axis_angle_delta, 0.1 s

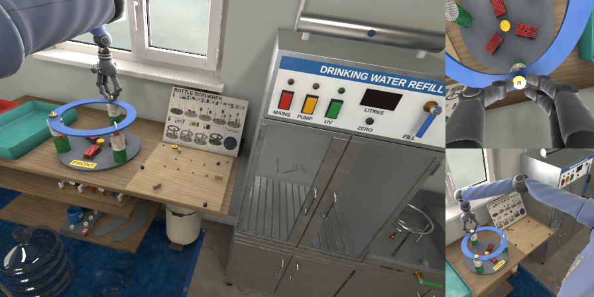R 1012 -102 224, -1 -1 -100, 51 86 -1, 22, tips 0 -23 176, 15 22 178, -15 22 178. Base. Camera -155 -596 760, 82 -8 -57, -1 -99 11

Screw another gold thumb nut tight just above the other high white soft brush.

position: 0.0 -0.1 0.0; gripper: 3.1; thumb: 0.0 -0.5 0.1; index: 0.0 0.4 0.0; middle: 0.0 0.4 0.0
base: 0.0 0.0 0.0
